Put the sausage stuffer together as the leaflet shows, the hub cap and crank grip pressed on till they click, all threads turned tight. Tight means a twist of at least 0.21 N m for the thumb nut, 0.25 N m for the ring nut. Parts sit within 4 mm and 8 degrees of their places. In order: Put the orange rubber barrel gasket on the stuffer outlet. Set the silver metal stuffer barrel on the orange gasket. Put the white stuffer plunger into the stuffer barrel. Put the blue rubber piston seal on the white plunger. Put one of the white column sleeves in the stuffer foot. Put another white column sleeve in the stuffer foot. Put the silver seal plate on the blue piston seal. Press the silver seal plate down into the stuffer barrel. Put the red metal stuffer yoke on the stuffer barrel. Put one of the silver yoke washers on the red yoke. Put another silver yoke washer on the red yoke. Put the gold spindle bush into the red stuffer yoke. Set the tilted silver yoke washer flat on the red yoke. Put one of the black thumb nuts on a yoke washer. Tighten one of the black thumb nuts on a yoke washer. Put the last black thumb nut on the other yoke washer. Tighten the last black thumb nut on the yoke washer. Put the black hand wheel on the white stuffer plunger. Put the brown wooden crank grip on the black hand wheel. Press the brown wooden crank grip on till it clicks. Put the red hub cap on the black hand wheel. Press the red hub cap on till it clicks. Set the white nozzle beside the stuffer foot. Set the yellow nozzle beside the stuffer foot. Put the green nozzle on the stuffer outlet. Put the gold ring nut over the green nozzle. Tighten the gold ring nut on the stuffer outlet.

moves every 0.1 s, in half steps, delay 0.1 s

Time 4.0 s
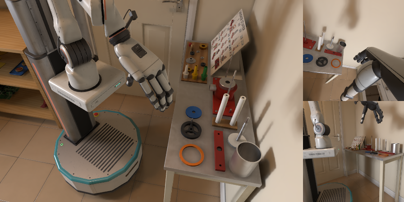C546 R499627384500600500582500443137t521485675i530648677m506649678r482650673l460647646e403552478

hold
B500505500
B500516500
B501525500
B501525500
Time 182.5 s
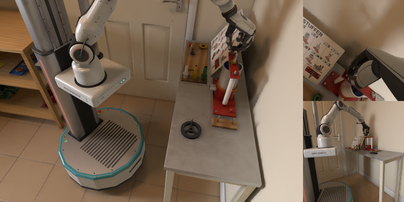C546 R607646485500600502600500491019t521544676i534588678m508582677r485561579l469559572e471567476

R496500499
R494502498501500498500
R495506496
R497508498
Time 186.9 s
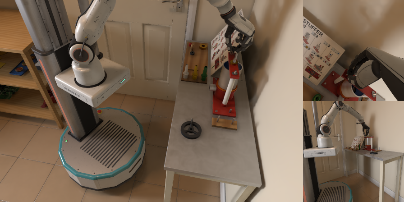C546 R607647485501600502600499491020t521544676i534588678m509582677r485561579l469559572e470566475

R500508497
R500510500
R497514500
R494520501
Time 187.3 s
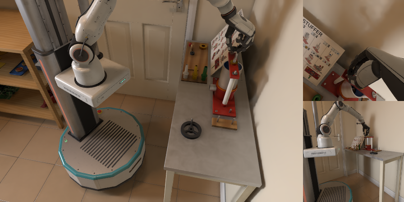C546 R607647485501600502600499491019t521545676i534588678m509583677r485561579l469559572e471566475

hold
hold
R493504499
R493492499
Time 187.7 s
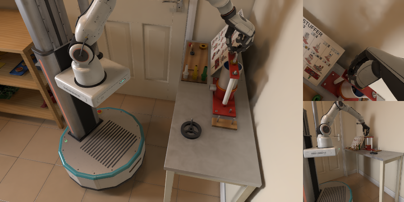C546 R607647485501600503600499491019t521545676i534588678m509583677r485561579l469559572e471566475

R496492499
R497492500
hold
hold
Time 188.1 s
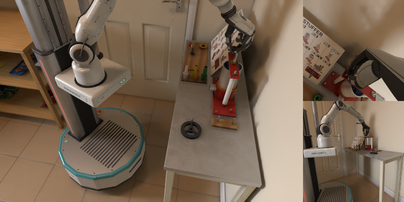C546 R607646485501600502600500491020t521544676i534588678m509583677r485561579l469559572e470566475

R498500499
R500502497500500497500
R498506499
R496508499
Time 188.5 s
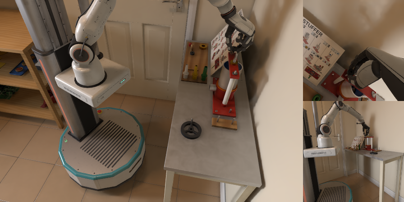C546 R607647485502600502600498491020t521544676i534588678m509583677r485561579l469559572e470566475

R498506499
R500506497
R500506500
R498506503
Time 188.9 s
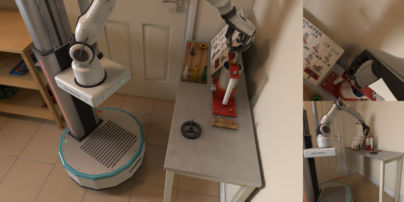C546 R608647485502600502600498491020t521544676i534588678m509583677r485561579l469559572e471566475

R495506503
R492506504
R492508501t504516496i497485495
R491508498
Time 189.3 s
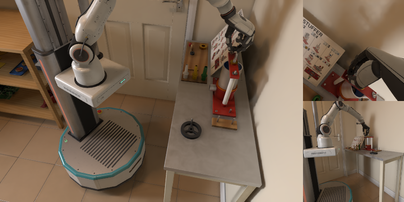C546 R607647485502600502600498491020t521544676i534588678m509583677r485561579l469559572e470566476

R491508495
R494508495
R497508495
R499510494
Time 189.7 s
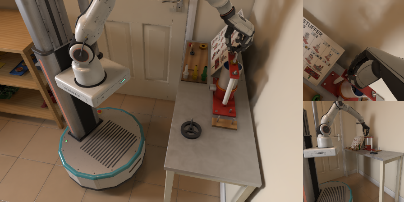C546 R607647485502600502600498491020t521544676i534588678m509582677r485561579l469559572e470565475

R500510497
R500510500
R496516502
R493520502
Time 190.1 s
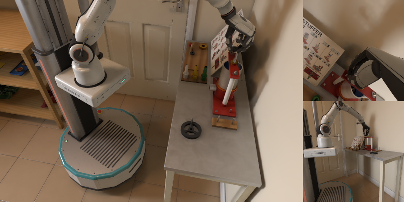C546 R607648485502600502600498491020t521544676i534588678m509582677r485561579l469559572e471566475

R493520502
hold
hold
R493506499
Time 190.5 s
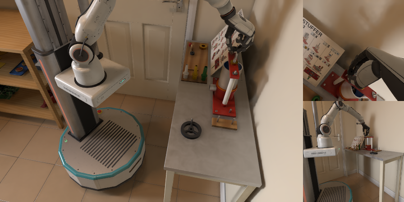C546 R607648485503600502600498491020t521544676i534588678m509582677r485561579l469559572e470566475

R493494499
R496492499
Rm500498499
hold
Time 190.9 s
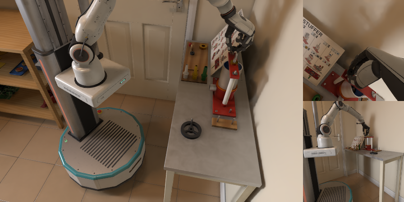C546 R607647485502600502600499491020t521544676i533587678m509582677r485561579l469559572e470566475

hold
R497472500
R498454503
R497468526
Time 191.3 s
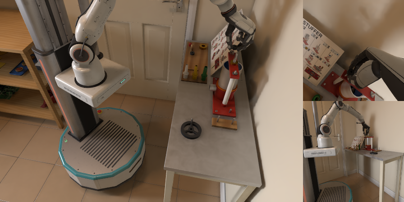C546 R607642485502600502600498491020t521544676i533587678m509582677r485561579l469559572e469565475

R496506550
R499528576
R498536587
R495542593
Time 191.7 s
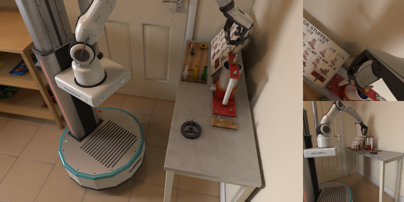C546 R607646500501600502600499491020t521544676i533587678m509582677r485561579l469559572e471567481

R491546589500502500500
R479558578500510500500
R468568564501520498500
R458576551501522498500
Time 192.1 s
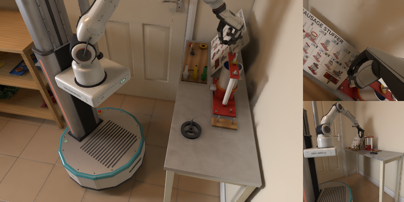C546 R603659517502600502599499483020t521544676i533587678m509582677r485561579l469559572e472569488

R454580543500520500500
R452580538500516500500
R450580537500512500500
R449580536500510500500t502517495m500498500
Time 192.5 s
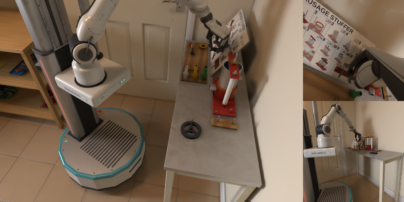C546 R593677526502600502596498471020t521544676i533587678m509582677r485561579l469559572e471570494

R450582537500510500500
R453582537
R453582534502504501500
R459570529
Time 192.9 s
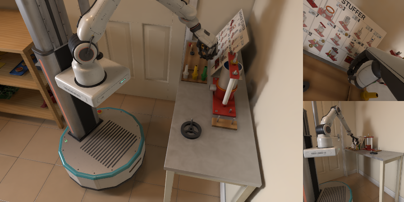C546 R583695534502600502594499466020t520544676i533587678m509583678r485561579l469559572e473573500

R468554521500502500500
R480530512
R493510502
hold
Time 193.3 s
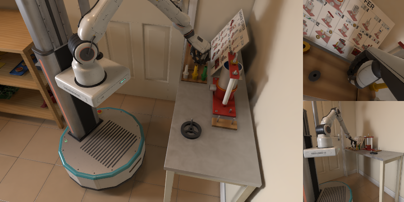C546 R579703537502600502594498465020t520544676i533587678m509583678r485561579l469559572e474575503

hold
R498504499
R498512499
R498516499
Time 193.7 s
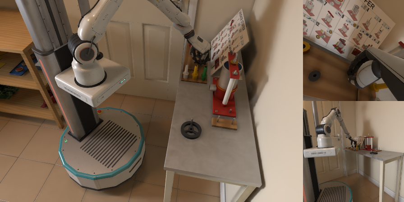C546 R579705537502600502594499465020t520544676i533587678m509583678r485561579l469559572e474576503

R500514500t503512497i498489497
R500508500t501504499i499496499m500499500
R498502499t500499500i500501500m500501500
Ri500501500m500502500
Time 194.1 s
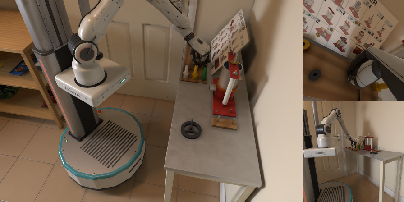C546 R579707537502600502594499465022t521542676i533588678m509583678r485561579l469559572e475577504

Rt500499500i500502500m500502500
Rt500498500i500502500m500503500
Rt500494500i500505500m500507500r500499502l500499502
Rt500492500i500507500m500512500
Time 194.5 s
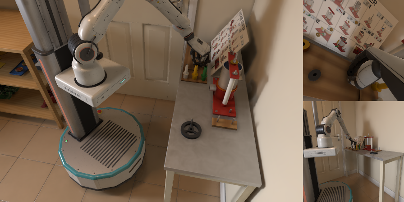C546 R579707537502600502594499465029t521539676i534592678m509588678r485561580l468559572e475577504

Rt501495500m500510500r500497508l501497507
Rt501499500r500498506l501499504
Rl501498507
Rr500500503l501499506
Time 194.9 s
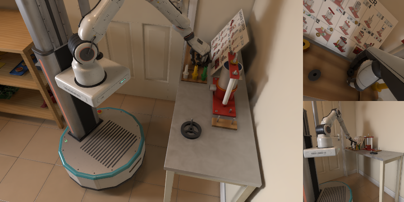C546 R579707537502600502594499465041t521535676i534597678m509597678r486558587l469556579e475577504

hold
Rr500500503
Rr500500503l501500502
Rr500500503l501500501
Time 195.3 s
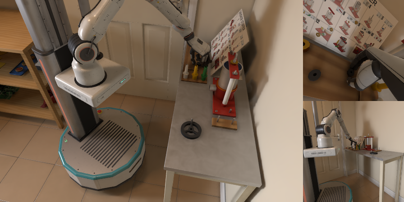C546 R579707537502600502594499465041t521535676i534597678m509597678r486558591l469555584e475577504

Rr500500503
Rr500499502
hold
R498494499
R498474499
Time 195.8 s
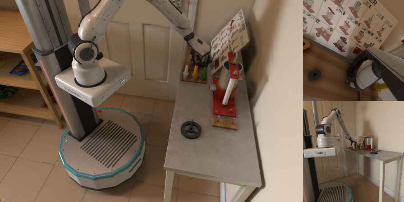C546 R579707537502600502594499465041t521535676i534597678m509597678r486557594l470555585e475577504

R498450499
R497430500
R497424500
R498428499
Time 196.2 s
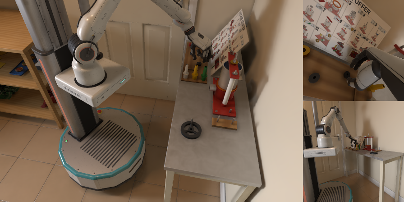C546 R579694537502600502594498465041t521535676i534597678m509597678r486557594l470555585e470571501

R498440499
R498466499
hold
hold
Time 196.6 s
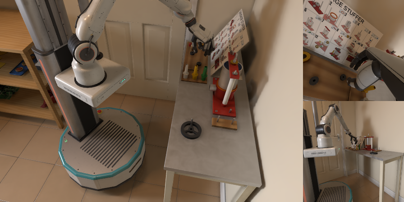C546 R579686537502600502594499465041t521535676i534597678m509597678r486557594l470555585e467569499

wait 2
R498498499
Rt500499500i500503500m500499499
Rt499488503i498515503m499488492
Rt499470503i495532503m498470468
Rt500460500i492538499m499468447
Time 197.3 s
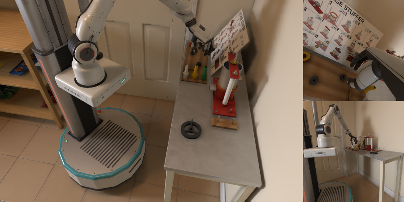C546 R579686537502600502594499465050t521527679i532609681m508588671r486557594l470555585e467569499

Rt501464496i492533495m501484447
Ri493518495m502496465
hold
Rt500497499m500499494
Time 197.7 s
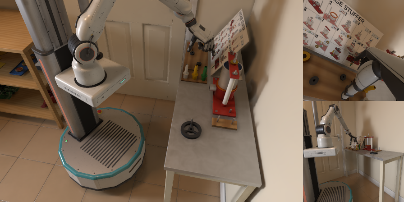C546 R579686537502600502594499465098t521486676i522648677m509563609r486557594l470555585e467569499

hold
R498478496501502498500t500509501i500495501
R502444491505508494500t500515502i500489502
R506414482509516492500t500515501i500489501
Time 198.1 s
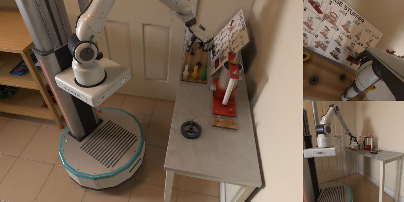C546 R579683537503600503593498464091t521491676i522644677m509562606r486557594l470555585e465567498

R511404470511520489500t500511500i500488500
R518400458513524487500t500510500i500489500
R521406450514526486500t500511500i500488500
R524414447515528484500t500511500i500488500
